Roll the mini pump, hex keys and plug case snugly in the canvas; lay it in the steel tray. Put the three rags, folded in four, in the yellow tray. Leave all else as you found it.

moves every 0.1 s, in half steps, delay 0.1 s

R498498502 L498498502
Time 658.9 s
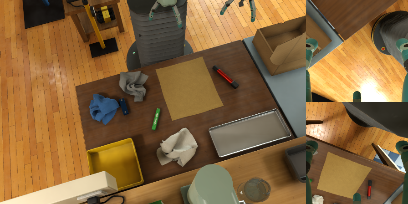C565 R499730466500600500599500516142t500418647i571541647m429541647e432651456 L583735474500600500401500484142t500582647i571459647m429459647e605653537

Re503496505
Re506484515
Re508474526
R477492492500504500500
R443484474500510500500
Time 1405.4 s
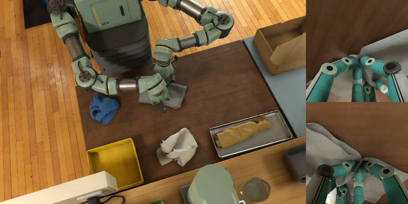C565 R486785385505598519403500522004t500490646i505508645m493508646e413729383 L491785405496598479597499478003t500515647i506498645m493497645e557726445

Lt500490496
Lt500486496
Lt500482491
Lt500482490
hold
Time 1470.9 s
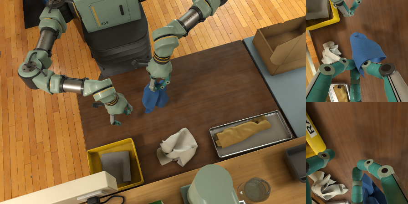C565 R447759356515599502547491588030t500448647i508504647m493504647e371700375 L484725370480596479447508584002t500508646i506493646m494492646e540672437

L508516515
L509518518
L509520518
L509520520
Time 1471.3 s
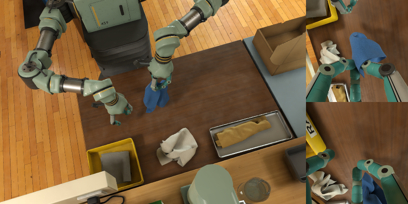C565 R448759356515599502547491588030t500448647i508504647m493504647e371700375 L485728372480596478447508584002t500508646i506493646m494492646e542673439

L511516520
L510512522
L512508524
L512506524
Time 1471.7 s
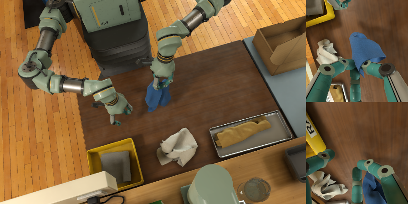C565 R448759356515599502547491588030t500448647i508504647m493504647e371700375 L487730374480596478447508584002t500508646i506493646m494492646e545675441

L514504525
L514504525
L514506525
L514506525
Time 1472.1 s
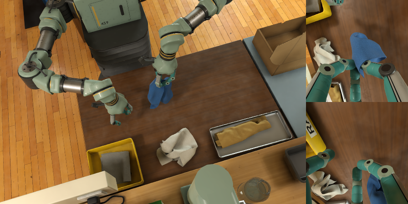C565 R448759356515599502547491588030t500448647i508504647m493504647e371700375 L490732378480596478447508584002t500508646i506493646m494492646e548676443

L512506524
R500498502 L514506525
R505500505 L514508527
R513502506 L514512527
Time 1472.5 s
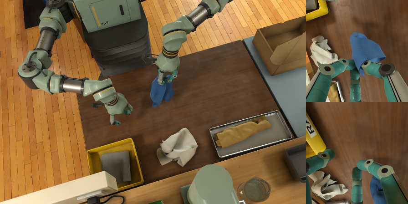C565 R448759356515599502547491588030t500448647i508504647m493504647e371700375 L492733381480596478447508584002t500508646i506493646m494492646e550677446

R519502509 L516514527
R523502510 L516516527
R525502510 L516516527
R525502510 L516516527
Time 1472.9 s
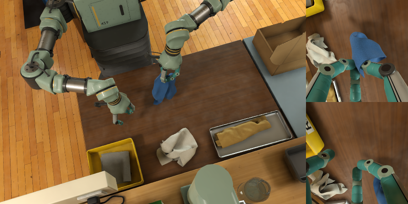C565 R451760357515599502547491588030t500448647i508504647m493504647e373700375 L495735385480596478447508584002t500508646i506493646m494492646e553678450

R522502512 L516516527
R522502512 L516516527
R522504512 L514516527
R523504510 L514516527
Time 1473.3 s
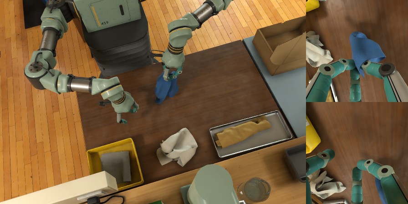C565 R454761359515599502547491588030t500448647i508504647m493504647e376700375 L497738389480596478447508584002t500508646i506493646m494492646e556680453

R523504510499500504500 L514518527
R524504512499500506500 L514520527
R524504514498500510500 L514522527
R526504514498500510500 L514522527
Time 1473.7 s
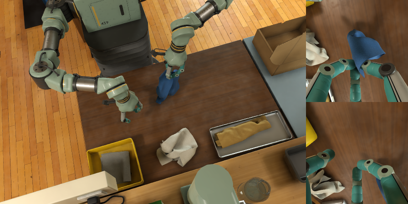C565 R458762360513599502547492588030t500448647i508504647m493504647e381700375 L500742393480596478447508584002t500508646i506493646m494492646e559683457

R526504514498502512500 L514522527
R526504513498500512500 L514522527
R526504513498500512500 L514522525
R526504513498500510500 L514522525
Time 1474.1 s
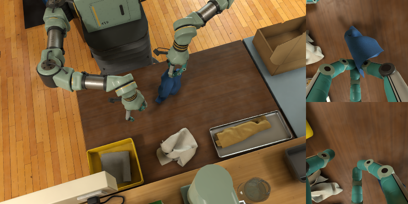C565 R463763362507600501548496588030t500448647i508504647m493504647e388699376 L502745397480596478447508584002t500508646i506493646m494492646e562686460

R526506514498502510500 L514522525
R524506514498500510500 L512520524
L507514519
R509500508499500504500
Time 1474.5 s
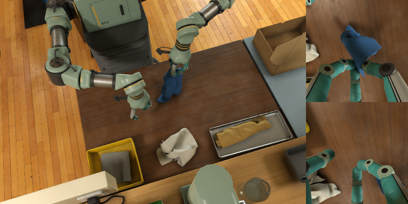C565 R467764363501600500548499588030t500448647i508504647m493504647e396698377 L505749400480596478447508584002t500508646i506493646m494492646e564689464

L499500506
hold
hold
hold
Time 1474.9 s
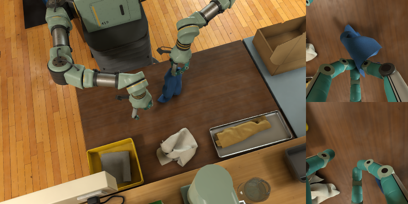C565 R467764364500600500549500587030t500448647i508504647m493504647e398698378 L505750401480596479447508584002t500508646i506493646m494492646e565689465

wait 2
R496500510500510500500 L505504505
R495502517500520500500 L511512510
R496504524500528500500 L518520513
R496506526500530500500 L520522515
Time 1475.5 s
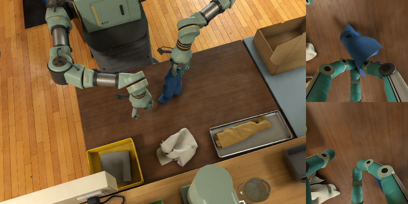C565 R467765365500600500552500586030t500448647i508504647m493504647e398698378 L506751401480596479447508584002t500508646i506493646m494492646e565690466

R495506528500532500500 L520522515
R495506528500532500500 L520522515
R495504528500532500500 L520524515
R495504528500532500500 L522522514
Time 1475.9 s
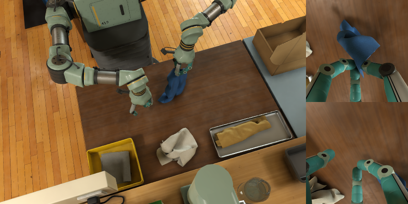C565 R467766369500600500565500576030t500448647i508504647m493504647e398696378 L509755403480596479447508584002t500508646i506493646m494492646e567693469

R495506528500532500500e503484505 L522524516
R495506528500532500500 L522522516
R495506528500534500500 L520522515
R496504526502532500500 L520520514
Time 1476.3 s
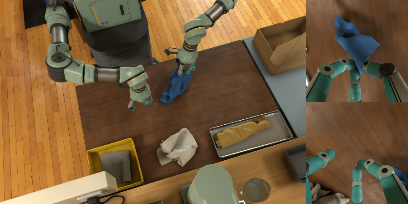C565 R467767373500600500577500564030t500448647i508504647m493504647e398693378 L513759406480596479447508584002t500508646i507493646m494492646e569697473

R495504519502524498500 L512516510
R496500512 L507508507
hold
hold
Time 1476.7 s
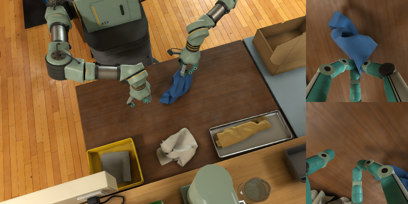C565 R467768376500600501585500552030t500448647i508504647m493504647e398692379 L516762407480596479447508584002t500508646i507493646m494492646e570699476

hold
hold
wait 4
R513504508498496500500
R526510514498492500500
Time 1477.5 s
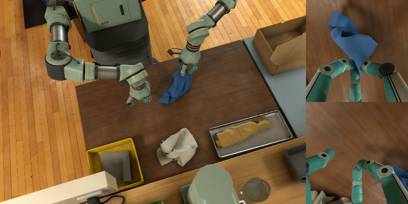C565 R467768376500600501586499551030t500448647i508504647m493504647e398692379 L516762407480596478447508584002t500508646i507493646m494492646e570699476

R539516523500490500500
R545518524500488500500
R546520526500488500500
R547520524500488500500
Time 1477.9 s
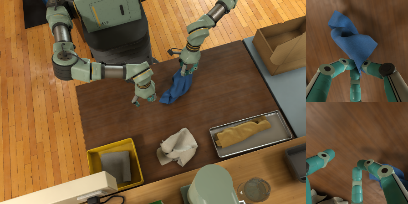C565 R473771379500600501583500556030t500448647i508504647m493504647e403694380 L516762407480596478447508584002t500508646i507493646m494492646e570699476

R545520524500488500500
R546518526500488500500
R546520526500488500500
R546518526498488500500
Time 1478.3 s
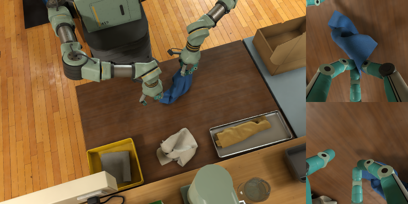C565 R480774382500600501579500561030t500448647i508504647m493504647e410697382 L516762407480596478447508584002t500508646i507493646m494492646e570699476

R545520524498488500500
R545518524498490498500
R537516522500492498500
R529512521
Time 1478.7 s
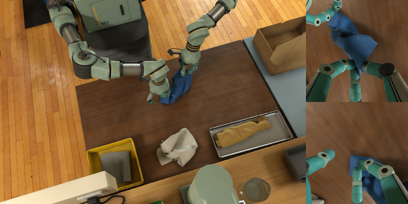C565 R488778386500600500575500566030t500448647i508504647m493504647e418701385 L516762407480596478447508584002t500508646i507493646m494492646e570699476

R523512520
R519510517
R519510517
R517510517
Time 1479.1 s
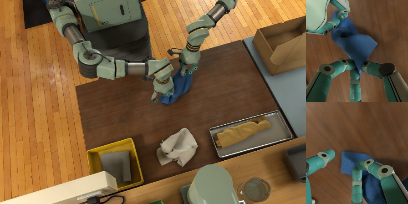C565 R492780388500600501574499567030t500448647i508504647m493504647e422703387 L516762407480596478447508584002t500508646i507493646m494492646e570699476

R517510517
R517508517
R512506514
hold
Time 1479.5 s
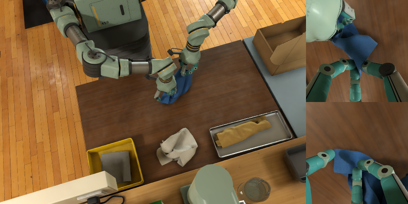C565 R495782391500600501574499567030t500448647i508504647m493504647e426705388 L516762407480596478447508584002t500508646i507493646m494492646e570699476

hold
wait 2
R499502504
R499508504
R499512506
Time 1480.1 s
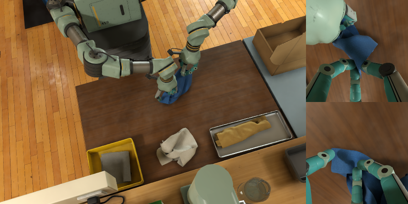C565 R495782391500600501574499567030t500448647i508504647m493504647e427706389 L516762407480596478447508584002t500508646i507493646m494492646e570699476

R499514506
R499514506
R501514506
hold
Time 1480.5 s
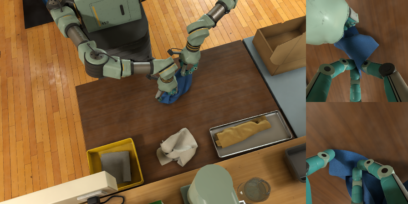C565 R496785392500600501574499567030t500448647i508504647m493504647e427707389 L516762407480596478447508584002t500508646i506493646m494492646e570699476

hold
hold
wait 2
Rt500511500i495498496m504498496
Rt500513502
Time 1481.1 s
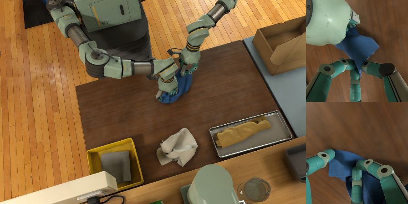C565 R496785393500600501574499567029t500448647i507503647m493504647e428708389 L516762407480596478447508584002t500508646i506493646m494492646e570699476

hold
Rt500513502
R497504504t500515500m504499498
Rt500516499
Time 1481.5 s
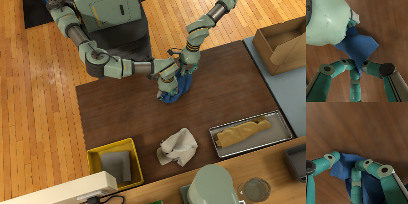C565 R496785392500600500574500567020t500459649i506502645m494502645e428708390 L516762407480596478447508584002t500508646i506493646m494492646e570699476

Rt500516498
Rt500515497
Rt500515497
Rt500514497
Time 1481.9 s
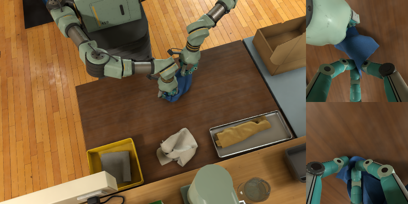C565 R496785392500600500574500567007t500477647i506502644m494502644e428708390 L516762407480596478447508584002t500508646i506493646m494492646e570699476

Rt500513497
Rt500514496
Rt500515494
Rt500516493
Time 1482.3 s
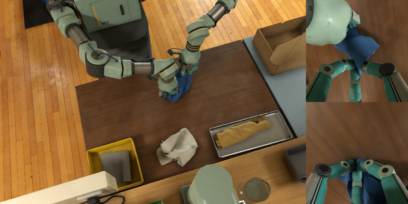C565 R496786392500600500574500567001t500488646i506504645m494504645e428708390 L516762407480596478447508584002t500508646i506493646m494492646e570699476

hold
hold
Lt500506500i506500501m493500501
L498498502t500517500i515495501m484496501
Lt500524499i523491500m476492500
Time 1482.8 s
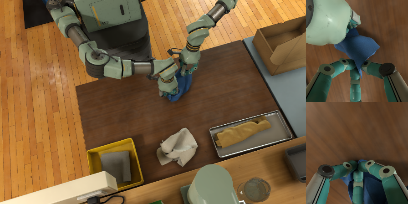C565 R496786392500600500574500567001t500491646i506506645m494507645e428708389 L516762407480596478447508584003t500509646i507493646m494492646e570699476

Lt500517500i516492500m483493500
Lt500506500i507496500m493496500
Lt500499501i500499501m500499501
hold
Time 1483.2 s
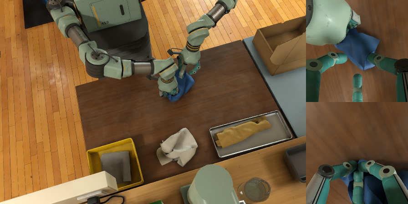C565 R496786392500600500574500567001t500492646i506506645m494507645e428708389 L516762407480596478447508584044t500530646i526486646m474486646e570699476

hold
Lt500499500m501500500
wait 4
L496496499
hold
hold
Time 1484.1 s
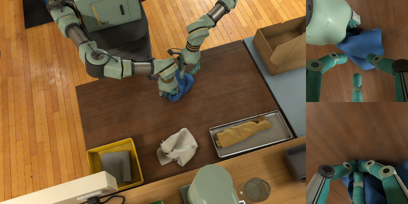C565 R496786392500600500574500567001t500492646i506506645m494507645e428708389 L516762407480596478447508584041t500528647i525486647m475486647e570699476

hold
hold
R496492501 L505492505
R496482501 L511486508
R494474499 L516480513
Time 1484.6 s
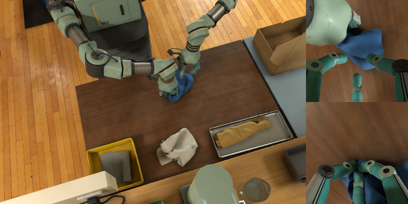C565 R496785392500600501574499567001t500492646i506506645m494507645e428708389 L516761407480596479447508584041t500528647i525486647m475486647e570699476

R494468499 L516478513
R494468499 L516478515
R494466499 L518478513
R494468497 L518478513
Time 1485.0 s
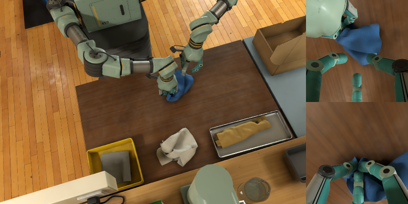C565 R496781392500600501574499567001t500492646i506507645m494507646e427705389 L519759409480596478447508584041t500528647i525486647m475486647e570698479

R494466497 L518478513500502500500
R492464497500506500500 L514480511496512499500
R488460496500514498500 L509482506490526496500
R487458494499520496500 L506484503487536496500
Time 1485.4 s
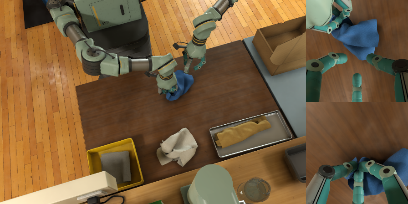C565 R495776391500600501575499566001t500493645i506507645m494507646e426702389 L522756411479595478449509586041t500528647i525486647m475486647e571698483

R485456493499522494500e481460495 L504486501485542495500
R485454493501524494500 L504486501485544495500
R485454493501524494500 L504486501485546495500
R485454493501524494500 L504486501485546495500
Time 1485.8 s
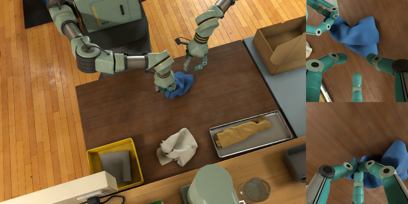C565 R493770390503600500582497557001t500493645i506507645m494507646e423696388 L523754410476594475469517594041t500528647i525486647m475486647e571700486

R485454493501522494500 L504486501485546495500
R485456495501522494500 L504486501485544495500
R485454493501524496500 L504486501485544495500
R485456493499524496500 L504486501485544495500
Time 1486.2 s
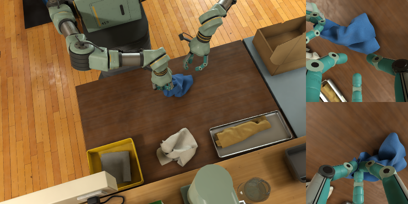C565 R491764389506600500589494546001t500493645i506507646m494507646e419690387 L524752410472593474493525597041t500528647i525486647m475486647e572702488

R485454493499524496500 L504486501485546495500
R485456493499522494500 L504486501485546495500
R485456493501522494500 L504486501485546495500
R485456493501522494500 L504486501485544495500
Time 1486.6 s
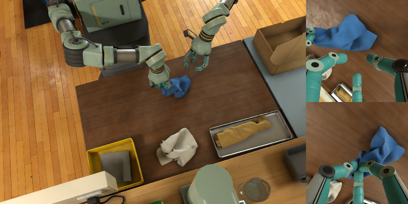C565 R490757388509600498593492535001t500493645i506507646m494507646e415685387 L525750410468591474517533593041t500528647i525486647m475486647e572703490

R485454493501524494500 L504486501485544495500
R485454493501524494500 L504486501485544495500
R485454495501524494500 L504486501485546495500
R485456493499524494500 L502486500483546495500
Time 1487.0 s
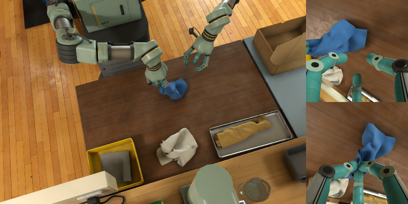C565 R488751387512599498597489523001t500493645i506507646m494507646e412680387 L526749410464590474539539583041t500528647i525486647m475486647e572704490

R485456493499524494500 L502486500482544497500
R483458493501524494500 L498488498478542496500
R481458491503526494500 L495492495474542496500
R480458488505528495500 L493494493472540495500
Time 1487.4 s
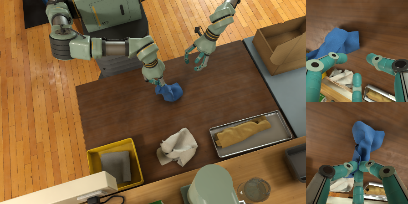C565 R486744385514599496599486510001t500493645i507507646m494507646e408674388 L526747410459588475558546567041t500528647i525486647m475486647e572705491

R478458488505530495500 L491496490470540495500
R478458488505530493500 L489496490468538495500
R478458488505530493500 L489496490468538495500
R478458488505530493500 L489496492468538495500
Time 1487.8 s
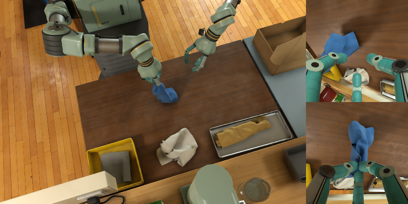C565 R483738383517599496598483494001t500493645i507507646m494507646e404670389 L525747408456584470571554546041t500528647i525486647m475486647e572706492

R478460488507530493500 L489496492468538495500
R478460488505530493500 L489496490468540495500
R478460488505528493500 L489496490468540495500
R478460488505528495500 L489496490468540495500
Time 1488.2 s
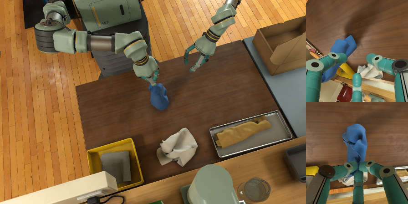C565 R480732381520598496595480478001t500493645i507507646m494507646e399666389 L524746406451580466579557520041t500528647i525486647m475486647e573708493

R478458488505528495500 L489496490468538495500
R477458490505530495500 L489496490468538497500
R478458488505530493500 L489496490468538497500e499506496
R478458488505530493500 L489496490468538497500e499504494
